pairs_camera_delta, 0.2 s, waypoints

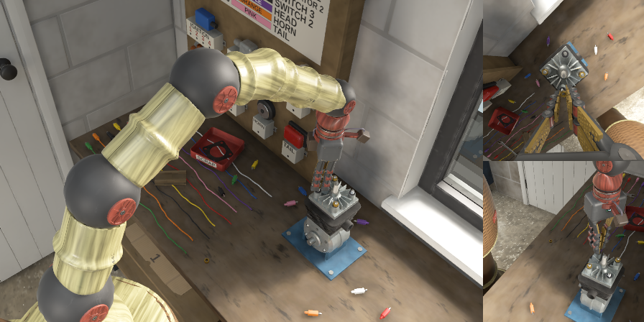R 198 51 1366, -2 68 74, 3 74 -67, 12. Base. Camera 1306, 2 -68 -73

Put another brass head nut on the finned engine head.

position x=+0 y=-1 z=+2 rotation rx=+0.0 ry=+0.0 rz=+0.1 grip=-5 | base forward=+0 left=+0 turn_left=+0.0
